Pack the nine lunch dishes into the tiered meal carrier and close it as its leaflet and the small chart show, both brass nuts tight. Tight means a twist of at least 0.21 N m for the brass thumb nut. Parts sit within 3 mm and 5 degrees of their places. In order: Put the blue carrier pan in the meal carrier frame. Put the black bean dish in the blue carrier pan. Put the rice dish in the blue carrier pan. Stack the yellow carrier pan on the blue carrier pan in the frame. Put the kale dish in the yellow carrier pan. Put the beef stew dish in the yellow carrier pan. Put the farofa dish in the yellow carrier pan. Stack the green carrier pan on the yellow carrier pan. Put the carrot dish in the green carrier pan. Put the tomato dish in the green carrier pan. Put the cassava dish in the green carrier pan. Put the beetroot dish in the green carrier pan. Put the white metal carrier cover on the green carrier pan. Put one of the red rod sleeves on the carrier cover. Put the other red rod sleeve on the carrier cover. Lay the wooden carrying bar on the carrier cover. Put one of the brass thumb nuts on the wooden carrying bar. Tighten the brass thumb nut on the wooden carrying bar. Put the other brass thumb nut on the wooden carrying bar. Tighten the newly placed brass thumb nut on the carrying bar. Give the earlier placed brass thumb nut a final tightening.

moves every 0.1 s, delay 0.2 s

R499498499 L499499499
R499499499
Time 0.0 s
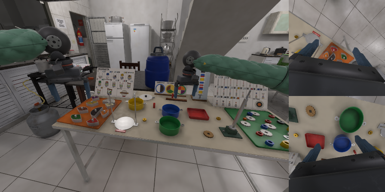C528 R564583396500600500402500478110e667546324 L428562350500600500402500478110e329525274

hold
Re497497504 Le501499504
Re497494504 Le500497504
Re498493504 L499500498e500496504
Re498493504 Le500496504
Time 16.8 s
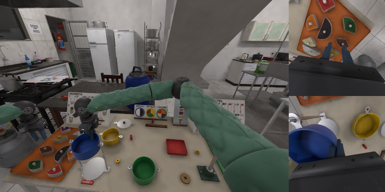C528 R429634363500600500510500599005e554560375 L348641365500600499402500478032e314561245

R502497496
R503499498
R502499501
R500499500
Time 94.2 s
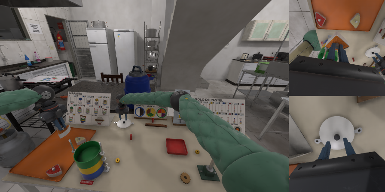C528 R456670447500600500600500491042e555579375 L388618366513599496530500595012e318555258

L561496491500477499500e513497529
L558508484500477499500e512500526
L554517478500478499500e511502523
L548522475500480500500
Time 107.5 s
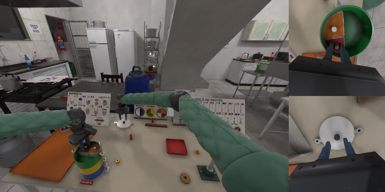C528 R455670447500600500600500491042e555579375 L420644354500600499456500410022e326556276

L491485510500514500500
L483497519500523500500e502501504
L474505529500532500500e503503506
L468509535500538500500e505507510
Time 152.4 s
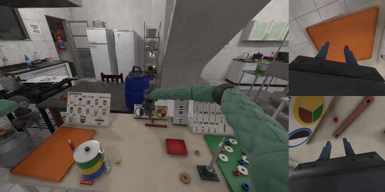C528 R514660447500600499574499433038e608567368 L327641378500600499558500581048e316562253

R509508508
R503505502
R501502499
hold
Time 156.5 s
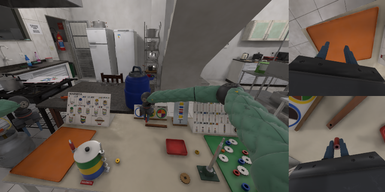C528 R505656427501600501587500450018e611563367 L327642378500600500558500581048e316562253

R470472454499488500500
R468470453499487500500
R468472453499487500500
R468472453500488501500
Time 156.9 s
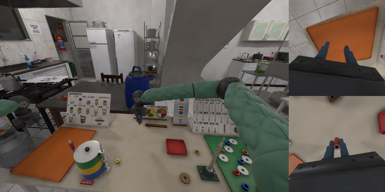C528 R493645409500600500594500465018e609557368 L327641378500600500558500581048e316562253

R470473454500488500500e476487506
R470473453499487500500e470488507
R469473453499487500500e469490507
R469475454499488500500e468491507
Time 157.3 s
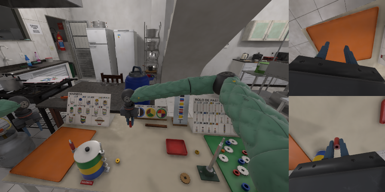C528 R479633389500600501599500484018e601550370 L327641379500600499558500581048e316562253

R468474453500487500500e464489506
R469473452500487500500e463488505
R470475453499488501500e463491504
R471476456499488501500e462491503
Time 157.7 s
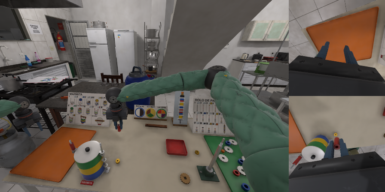C528 R464622369500600500600500504018e589544372 L327642379500600499558500581048e316562254

R474479460500489500500
R480485468500492500500
R488493479500495500500
R495499490500497501500
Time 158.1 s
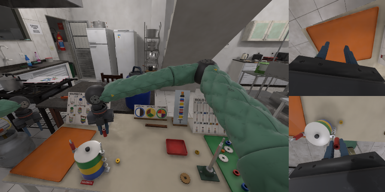C528 R450611348500600500597500523018e571536373 L327641379500600500558500581048e316562254

R499502496
hold
hold
hold
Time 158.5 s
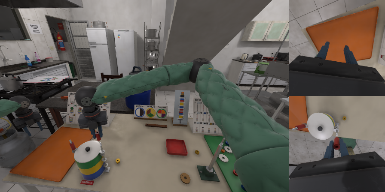C528 R448612344500600500596500527018e569537373 L328641379500600499558500581048e316562254

hold
hold
hold
hold
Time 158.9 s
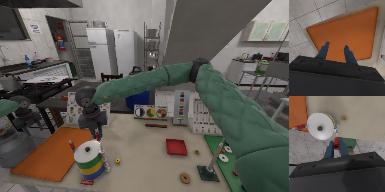C528 R448612344500600500596500527018e569537373 L327641379500600500558500581048e316562254

hold
R502499500
R502498500
R502498499
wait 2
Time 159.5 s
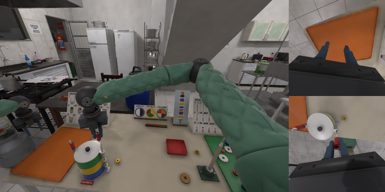C528 R448612344500600500596500527018e570537373 L327641379500600500558500581048e316562254

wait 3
R500506501
R500513502
R500515501499501500500
R500513500
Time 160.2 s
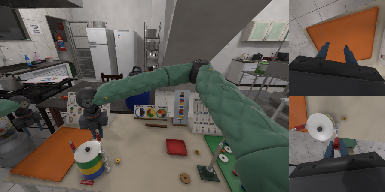C528 R448614345500600500596500527018e569538373 L327641379500600500558500581048e316562254

R502508500
R503503499
R501501499
R500500500
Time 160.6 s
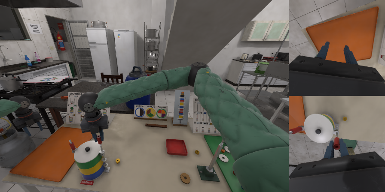C528 R448619345500600499597500526018e569541374 L327641379500600499558500581048e316562254

R500499499
R500499497
R502500498
R503500499
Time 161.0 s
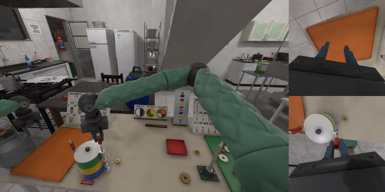C528 R447620345500600499597500526018e568542374 L327641379500600500558500581048e316562254

R502500499
R501500499
R500500499
hold
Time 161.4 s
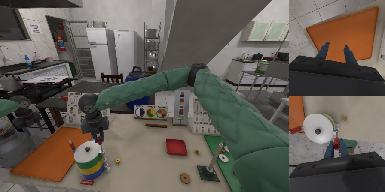C528 R448620345500600499597500526018e569542374 L327641379500600500558500581048e316562254

hold
hold
R502501499
R502504499
R501506499
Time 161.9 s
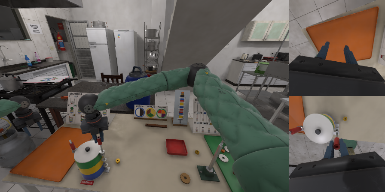C528 R447621345500600499597500526018e569543374 L327641379500600500558500581048e316562254

R501506499
R502503499
R503501499
R501500500
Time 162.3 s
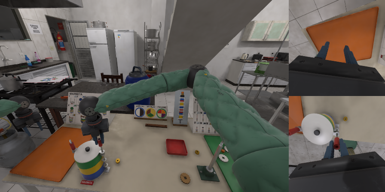C528 R447624345500600499597500526018e568544374 L327641379500600500558500581048e316562254

R499500500
R500500499
R502499497
R502499499
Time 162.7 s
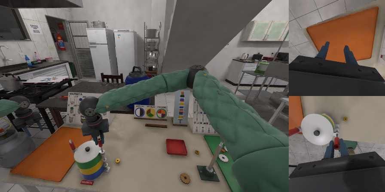C528 R447624345500600499597500526018e568545374 L327641379500600500558500581048e316562254

R502499501
R501499500
R499499497
R500501498
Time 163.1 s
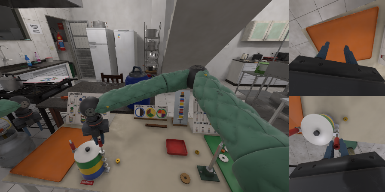C528 R448624345500600499597500526018e568545374 L327641379500600500558500581048e316562254

R501502499
R502501499
hold
hold
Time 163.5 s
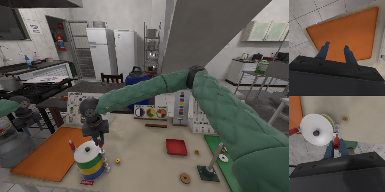C528 R447625345500600499597500526018e568545374 L327641379500600500558500581048e316562254

R501506499e495504501
R501513499
R501519499
R501522499
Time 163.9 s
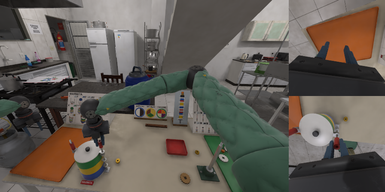C528 R447628345500600499597500526018e568545375 L327641379500600500558500581048e316562254

R501517499
R501509499
hold
hold
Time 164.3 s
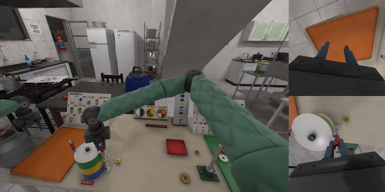C528 R447636345500600499597500526018e566551375 L327642379500600499558500581048e316562254

R501500499
hold
R502500499500500500516
hold
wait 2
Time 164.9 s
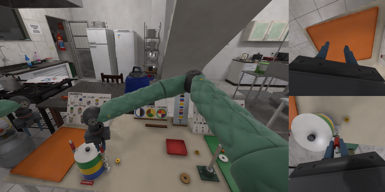C528 R447636345500600499597500526018e566551375 L327642379500600500558500581048e316562254

R501497499
R501491499
R501483499
R501472499
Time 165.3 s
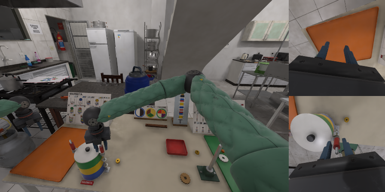C528 R448636345500600499597500526034e567551375 L327642379500600499558500581048e316562254

R502463500500499500514
R504462503
R508468507500497500500
R516484518500493500500e516495498
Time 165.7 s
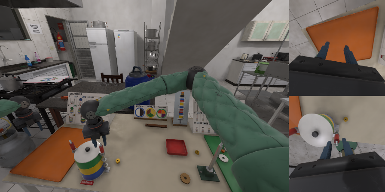C528 R448623345500600499596500527037e569543374 L327642379500600500558500581048e316562254

R525501528500490500500
R533511537500487500500
R537515542500485500500
R538517543500485500500
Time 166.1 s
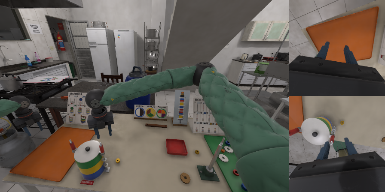C528 R454618353500600499594500535048e577541373 L328641379500600500558500581048e317562254

R538518543501484500500
R538518544501484500500e531515495
R537519543500485500500e526515495
R538520543500485500500e523518495
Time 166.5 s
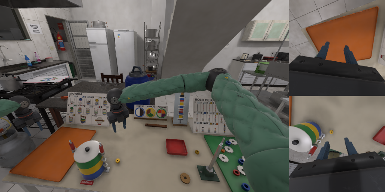C528 R470626372500600499583500556048e595549371 L327641379500600499558500581048e316562253

R538522542501484500500e520517495
R537523542501484500500
R536524541500485500500
R537526541500486500500
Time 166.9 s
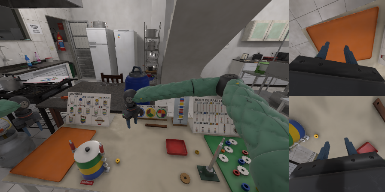C528 R486636392500600499567500575048e608554368 L327641379500600500558500581048e316562254

R536526541501486501500
R535527540501485501500e506515498
R535528539501485500500e502516500
R535528540501486500500e500519500
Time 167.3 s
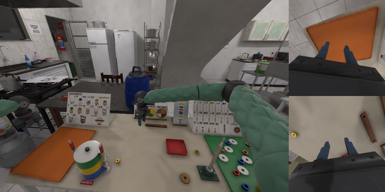C528 R501648410500600499548501588048e616561365 L327641378500600500558500581048e316562253

R535529539501486500500e499520500
R534527537501486500500e495519502
R531525534501487500500e491518504
R522521526501490500500
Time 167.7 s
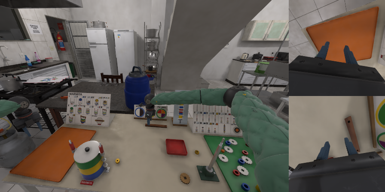C528 R518663431500600499525501597048e620570363 L327642378500600500558500581048e316563253

R515515517501493500500
R507510507500496500500
R503506502500498500500
hold
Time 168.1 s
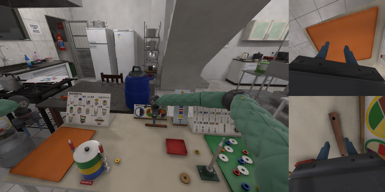C528 R527671441500600500511500599048e619573363 L327641378500600500558500581048e315562253

hold
hold
R501505499
R501512499
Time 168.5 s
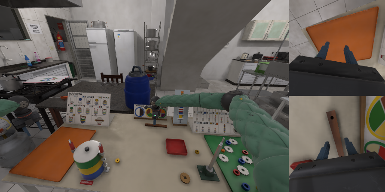C528 R527672441500600499510500600048e619573364 L327641378500600500558500581048e315562253

R501518499
R501520500
R501516499
R501508499501500500460
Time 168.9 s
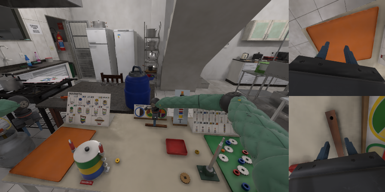C528 R527679441500600499510501599048e617578364 L327641378500600500558500581048e315562253

R501502499501500500460
R501499499500500500460
R501498499500500500471
hold
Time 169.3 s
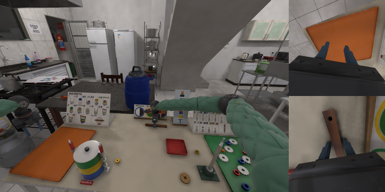C528 R527683441500600500510500599029e617579364 L327641378500600499558500581048e315562253

hold
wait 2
R501492498
R498484497
R489475490
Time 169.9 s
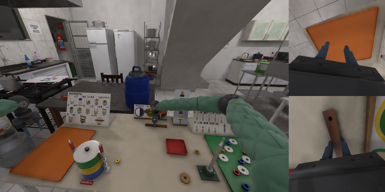C528 R527682441500600500510500600025e617579364 L327641378500600499558500581048e315562253

R478469480
R468468472e487487506
R462470467e482489508
R458469465e479488509
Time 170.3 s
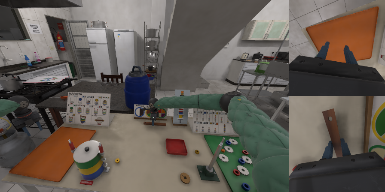C528 R521673437500600500510500599025e617574364 L327641378500600499558500581048e315562253

R458471464e478490509
R459470465e477491509
R458470464e474491510
R458469463
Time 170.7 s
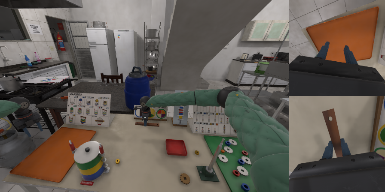C528 R504662422501600501510499599025e612568367 L327642378500600499558500581048e316563253

R458469464
R458471463e468489509
R459471464e465489509 Le503504509
R458471464e462490509
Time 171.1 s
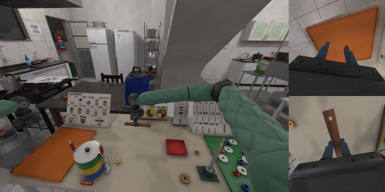C528 R485649406501600500510500599025e603562370 L327642378500600499558500581048e316562253

R458470464e460489508
R458473463e459492507
R458473463e457493506
R458471464e457488504
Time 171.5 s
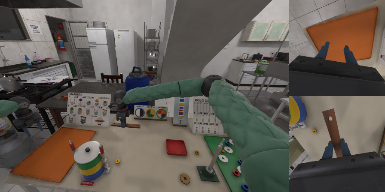C528 R464635389501600500510500599025e585554374 L327642378500600499558500581048e316563253

R458473463e455490503
R458473463e453490501
R458472463e453490500
R460475465e453492498
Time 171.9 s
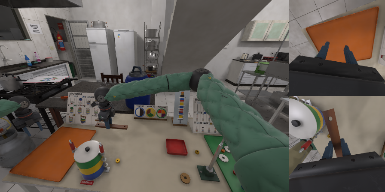C528 R447625375501600500510500599025e573548374 L327641378500600499558500581048e316562253

R464477469
R473484475
R484491484
R493499492
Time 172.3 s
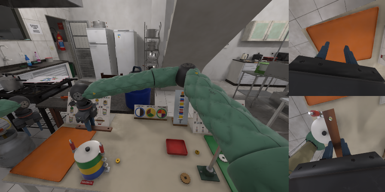C528 R429614360501600500510500599025e554542373 L328641379500600499558500581048e317562254

R499502497
R501502499
hold
hold
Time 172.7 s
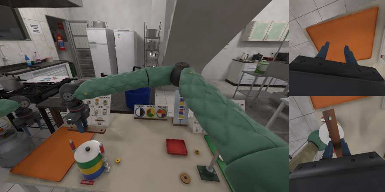C528 R425613356500600500510500600025e549541373 L328641379500600499558500581048e317562254

hold
hold
R502498499
hold
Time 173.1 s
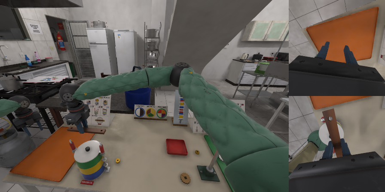C528 R424613356501600500510500600025e549541373 L328641379500600500558500581048e317562254

hold
hold
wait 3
R501503494
R500508489500499501500
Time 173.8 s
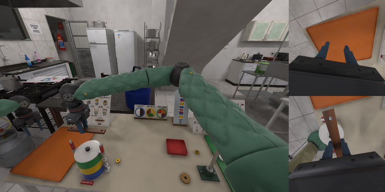C528 R425613356500600500510500600025e549541373 L328641379500600500558500581048e317562254

R499513483
R498517479
R499515484
R500510492
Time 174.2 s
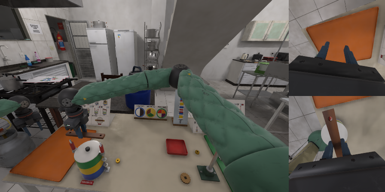C528 R424619349500600500509500600025e547544373 L328641379500600500558500581048e317562254

R502505497
R503502499
R502500500
R500500500
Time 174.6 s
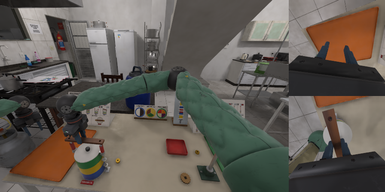C528 R424623347500600500509500600025e546546373 L328641379500600499558500581048e317562254

R499499498
R500499497
R502499498
R504499499
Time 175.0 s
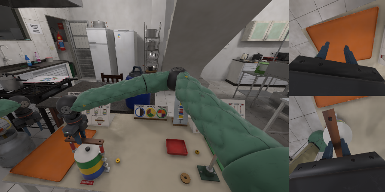C528 R423623347500600500509500600025e546547373 L328641379500600500558500581048e317562254

R503500500
R500501500
R500501499
hold
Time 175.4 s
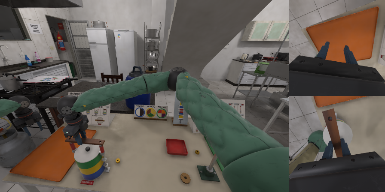C528 R424624347500600500509500600025e546547374 L328641379500600500558500581048e317562254

hold
hold
R502501499
R501504499
R501505499
